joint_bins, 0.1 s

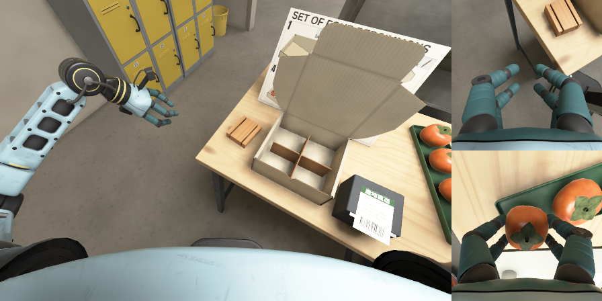R joints 19 132 -70 103 132 -45 -8, 209 -622 70, 3 -2 -100, 87 -49 3, 56, tips 19 -36 131, 19 36 131, -19 36 131, -19 -36 131. L joints 28 53 -24 112 -101 76 -116, 499 188 106, 30 -53 -79, -87 -49 0, 23, tips 19 20 131, 19 -19 131, -19 -20 131, -19 20 131. Torso joints 641. Base. Camera 120 0 525, 51 2 -86, 3 -100 0

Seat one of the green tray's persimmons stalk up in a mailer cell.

135 135 134 137 124 121 137 94 128 128 128 128 128 128 128 128 128 128 128 128 128 128 128 128 128 128 128 54 128 128 128 128 128 128 128 128 128 128 128 128 127 128 128 128
